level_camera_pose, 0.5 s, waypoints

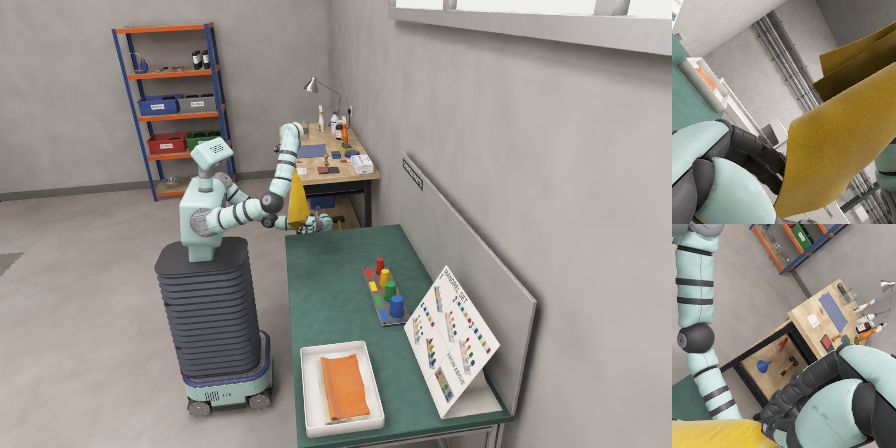R -214 639 1825, 9 100 2, -24 0 97, 0, tips 14 38 102, 19 44 105, 3 45 105. L -222 957 1883, -89 -27 -37, -38 0 92, 32, tips 13 -17 104, 18 -62 105, 3 -62 105. Base. Camera 1131, -2 45 89, 100 4 0
R446660706509600502476500597000t500500500i500500500m500500500 L445739721411473463462500592032t500500500i500500500m500500500 B500500500

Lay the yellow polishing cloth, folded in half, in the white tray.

Rt500509496i499491496m501495498 L445739721411473463462500592015t500492500i500508500m500510500
